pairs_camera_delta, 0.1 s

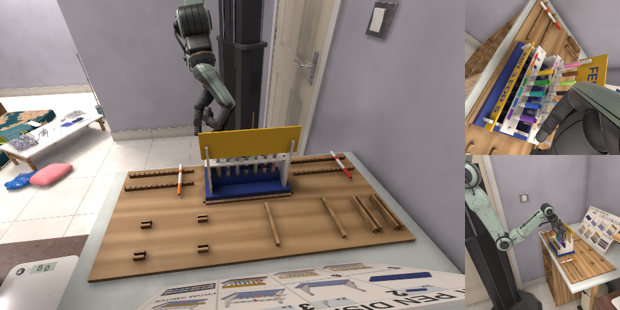R -74 -59 580, -42 88 24, 90 44 -3, 3, tips 19 40 148, 21 72 150, 8 53 90, -13 49 79. Base. Camera 489, -1 -79 -62

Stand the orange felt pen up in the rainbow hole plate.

position x=-28 y=+13 z=+3 rotation rx=+7.8 ry=+0.5 rz=-5.6 grip=+1 thumb thumb_x=-1 thumb_y=+0 thumb_z=+0 index index_x=+0 index_y=+0 index_z=+0 middle middle_x=+0 middle_y=+0 middle_z=+0 ring ring_x=-1 ring_y=+0 ring_z=+0 | base forward=+0 left=+0 turn_left=+0.0
